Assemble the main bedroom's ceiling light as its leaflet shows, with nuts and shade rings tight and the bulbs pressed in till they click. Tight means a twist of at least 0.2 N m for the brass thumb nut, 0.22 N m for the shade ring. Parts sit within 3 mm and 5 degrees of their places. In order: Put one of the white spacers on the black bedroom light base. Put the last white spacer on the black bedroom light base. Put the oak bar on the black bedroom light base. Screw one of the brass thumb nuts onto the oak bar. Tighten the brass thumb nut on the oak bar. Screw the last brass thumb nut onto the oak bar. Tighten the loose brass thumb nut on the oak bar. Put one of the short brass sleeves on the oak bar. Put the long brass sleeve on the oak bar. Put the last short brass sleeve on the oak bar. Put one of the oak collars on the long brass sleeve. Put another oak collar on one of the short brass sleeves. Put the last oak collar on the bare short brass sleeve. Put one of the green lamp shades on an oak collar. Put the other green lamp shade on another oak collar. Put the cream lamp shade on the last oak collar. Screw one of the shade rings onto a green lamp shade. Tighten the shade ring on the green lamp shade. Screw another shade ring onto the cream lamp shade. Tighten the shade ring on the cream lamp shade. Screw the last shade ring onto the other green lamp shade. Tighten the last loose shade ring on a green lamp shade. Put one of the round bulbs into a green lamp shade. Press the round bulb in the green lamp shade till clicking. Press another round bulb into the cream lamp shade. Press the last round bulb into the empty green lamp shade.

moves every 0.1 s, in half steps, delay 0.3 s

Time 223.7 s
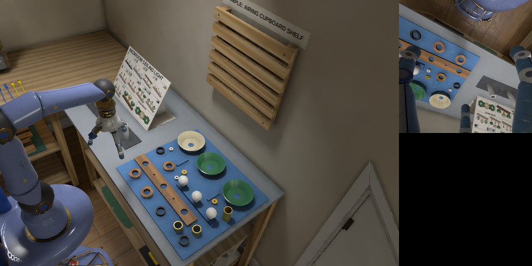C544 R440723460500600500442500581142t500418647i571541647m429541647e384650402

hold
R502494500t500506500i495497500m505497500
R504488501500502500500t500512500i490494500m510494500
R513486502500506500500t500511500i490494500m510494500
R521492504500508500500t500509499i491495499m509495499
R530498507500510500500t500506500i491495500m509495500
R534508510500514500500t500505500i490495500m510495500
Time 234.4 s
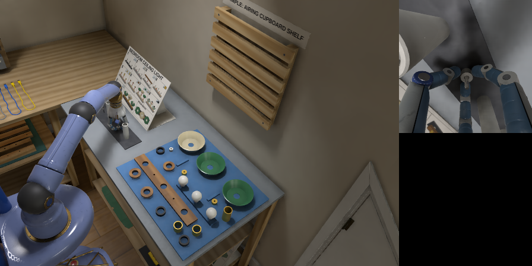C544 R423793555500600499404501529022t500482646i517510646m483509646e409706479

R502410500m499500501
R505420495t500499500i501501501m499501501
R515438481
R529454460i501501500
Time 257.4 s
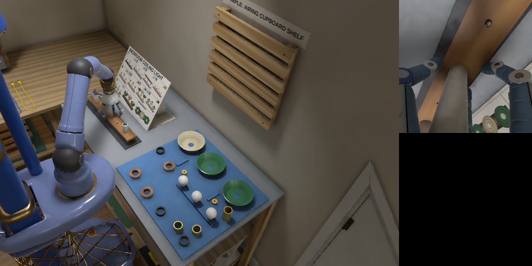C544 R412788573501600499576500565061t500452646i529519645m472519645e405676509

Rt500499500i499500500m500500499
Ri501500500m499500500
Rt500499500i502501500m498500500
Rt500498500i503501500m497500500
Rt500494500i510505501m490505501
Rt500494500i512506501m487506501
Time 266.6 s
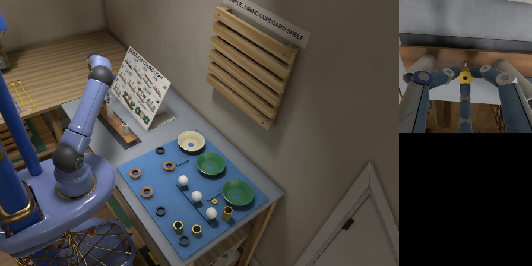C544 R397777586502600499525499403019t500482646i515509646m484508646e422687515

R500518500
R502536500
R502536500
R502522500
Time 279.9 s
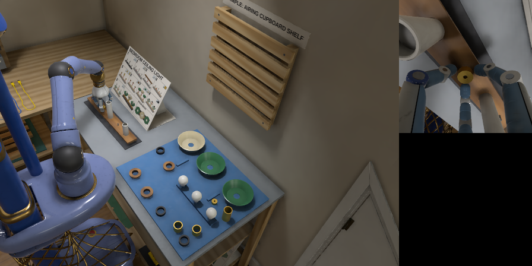C544 R397786586501600499596499473033t500475647i521512646m479512647e383686516

R502500500500378502500
R500498500498378500500
R500498500498376500500
R500500500500376500500
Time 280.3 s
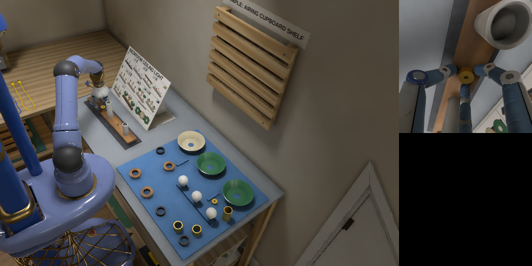C544 R397786586502600499587499549033t500475647i521512646m479512647e389684516

R500500500500376502500
R500498500498378500500
R500500500498376500500
R500500500500376500500
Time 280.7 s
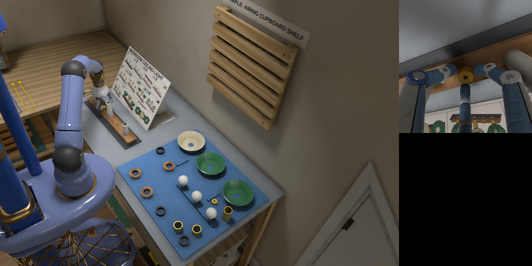C544 R397786586502600499516500599033t500475647i521512646m479512647e397683516

R500500500500376500500
R500498500500376500500e527504501
R500498500500376500500
R500500500500376500500
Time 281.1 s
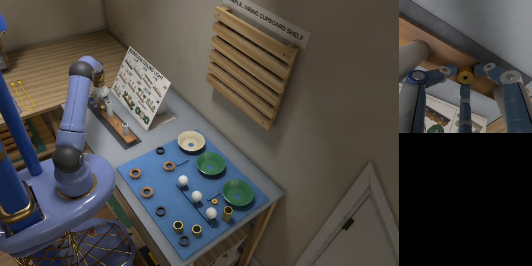C544 R397787586501600499425502567033t500475647i521512646m479512647e404684516

R500500500498378500500
R500500500498378500500
R500498500500376500500t500503500i498499500m503499500
R500500498500376500500t500505500i496497500m505498500
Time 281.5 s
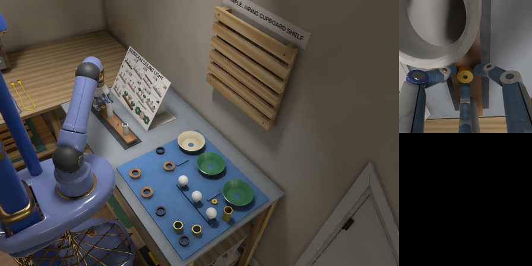C544 R397787586502600500402502483033t500475647i521512646m479512647e410685516

R500500500500384500500
R500500500500426500500t500501500i499499500m502499500
R502500500t500506498i493496497m507495497
Rt500512495i485491492m515491492
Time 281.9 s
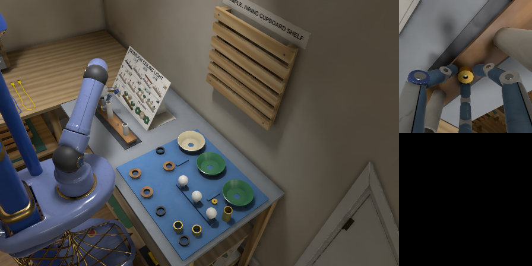C544 R397787586502600499452500412028t500478647i519511647m481511647e417688517

Rt500516492i480488488m520488487
Rm520489488
Ri482489489
Ri481489488m520489488
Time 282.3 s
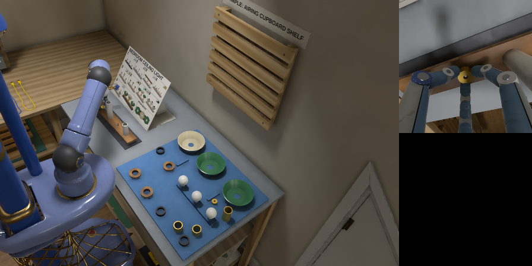C544 R397787586502600499483500402020t500482646i516509646m484509646e419689517

Rt500515493i480488488
R500496500t500515492m521488487
Ri479488487m522488486
Rt500516492
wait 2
R502496500500548500500
R502496500500598500500
R500496500500622500500
R500496500502626500500
R500496500502626500500
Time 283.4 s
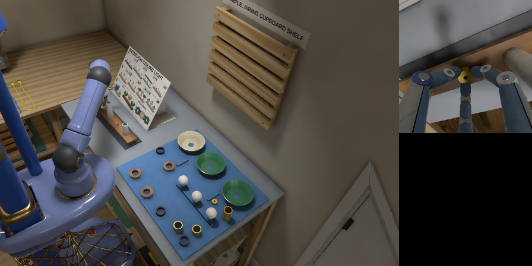C544 R397787586502600499471500404019t500483645i515509645m485509646e418689517

R500496500500624500500
R500496500500624500500
R500496500500624500500t500515492i478489487m520487487e461490497
R500498498500624500500
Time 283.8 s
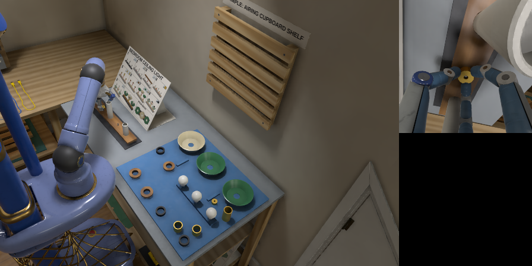C544 R397787586502600500412501453019t500483645i516509646m485510646e412686516

R500498498500622500500i478490488m519487488
R502498500500624500500
R500498500500624500500
R500498500500624498500
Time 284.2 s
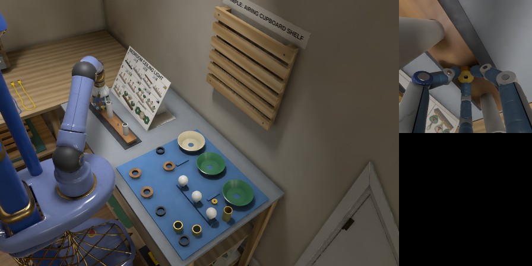C544 R397787586501600499413501549019t500483645i516508646m485509646e405684516

R500498498500624498500
R500498498502624500500t500514493i479491488m519488488
R502498500502624500500
R502498500500624500500
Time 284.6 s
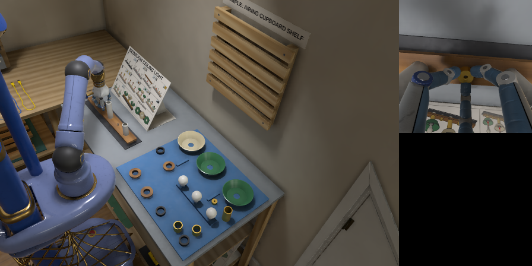C544 R397787586501600499474501596019t500482645i516508646m485509646e398684516

R500498500500624498500
R500498498500622498500i480491489m518489489
R500498498500624500500
R502498498500624500500
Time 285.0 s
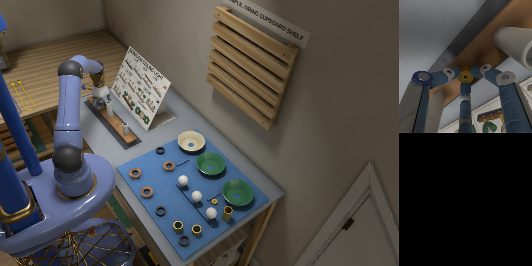C544 R397787586501600499568500574019t500482645i516509646m485509646e392684516

R502498498500624498500e459510500
R502498498500624498500
R502498498500624498500
R502498498500626498500
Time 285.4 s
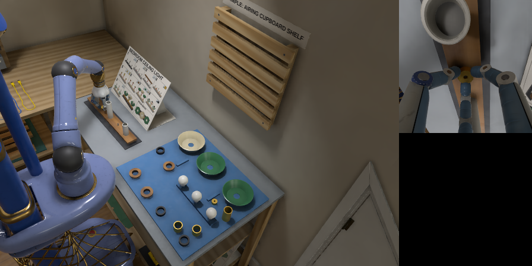C544 R397786586500600499600500493019t500482646i516509646m485509646e385685516

R502498498500624498500
R502500498500622498500
R502500498500616498500t500511495i485493492m514491492
R500498498500574500500t500504499i495498498m505497498
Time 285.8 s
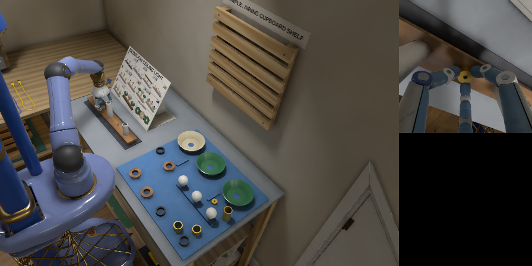C544 R396786586501600499557499418019t500482646i516508646m485509646e378688516

R502498498500530500500t500499500i501500500m500501500
Rt500499500i501501500m499501500
Rt500499500i502501500
Rt500498499m499501499
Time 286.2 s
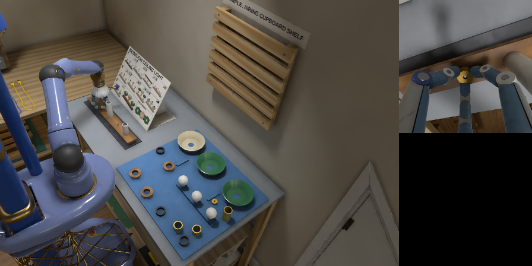C544 R396786586501600499488499401020t500482646i515509646m484508646e373690516

R500500500t500498499i502502500m498501499
Rt500498499m498502499
R500500500500492500500t500499500i502501500
R500500500500450500500t500499501i502501500m499501501
R500498500500404500500t500499501m499501501
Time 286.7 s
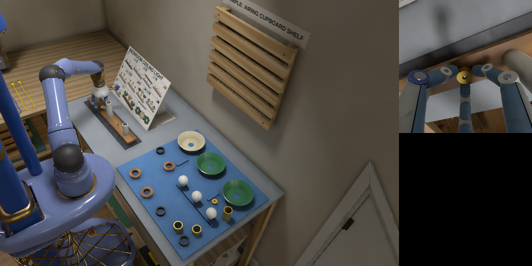C544 R397786586501600499483499402027t500478645i518510646m481510646e373690516

R500498500500382500500t500499501m499501501
R500498500500378502500e526486499
R500500500500376502500t500499500
R500500500500376500500i501501501
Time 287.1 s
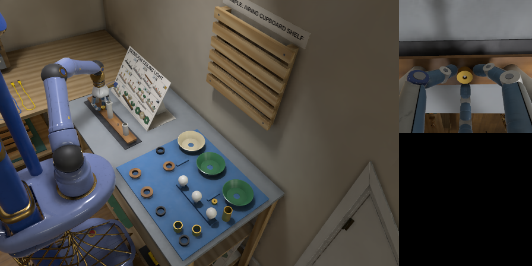C544 R397786586501600499528499404031t500477646i520511646m480512646e375689516

R500498500500376500500
R500498500500376502500
R502498500500376502500
R500498500500376500500
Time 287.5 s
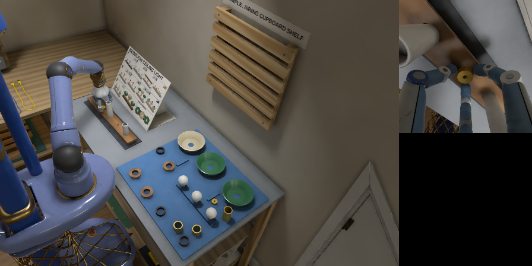C544 R397786586502600499592498462032t500476646i521512646m479512646e381686516

R500500500500378500500
R500500500498376500500
R500498500498376500500
R500498500500378500500
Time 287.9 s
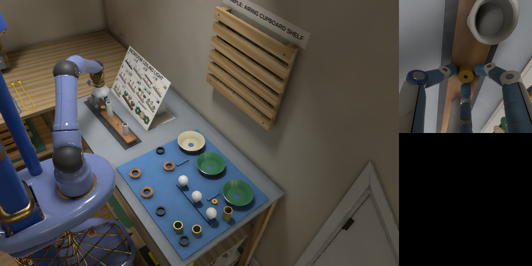C544 R397786586501600500587499549033t500475646i521512647m479512646e388684516

R500498500500376502500
R500500500498378500500e527502501
R500500500498376500500
R500500500498378500500
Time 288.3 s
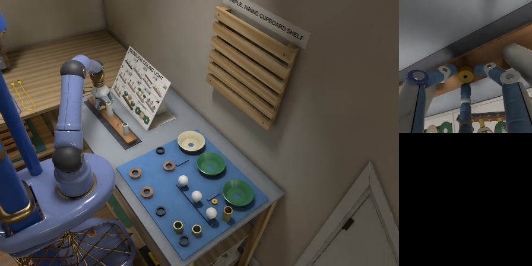C544 R397786586502600500517500599033t500475646i521512647m479512646e395683516

R502498500500376500500
R500500500500376500500
R498500500500376500500
R500500500500376500500
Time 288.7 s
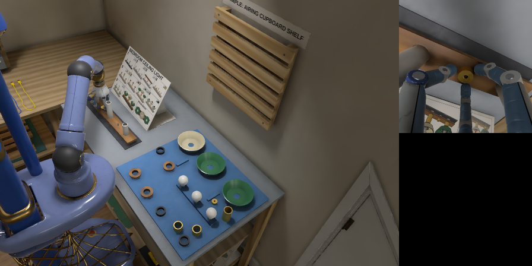C544 R397786586501600499434502575033t500475646i521512647m479512646e402684516

R500498500500376500500
R500498500498378500500
R500500500498376500500
R500500500500378500500t500502500i497498500m502499500
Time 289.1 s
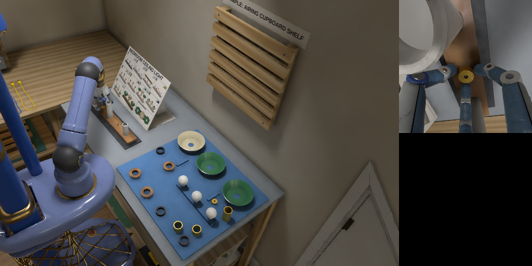C544 R397787586502600500400502494033t500475646i521512647m479512646e409685516

R500500498500376500500t500505500i495497500m504497500e525510501
R500498500500384500500
R500500500500428500500t500502500i499499499m501499500
R502500500500472500500t500504498i493496496m506496497
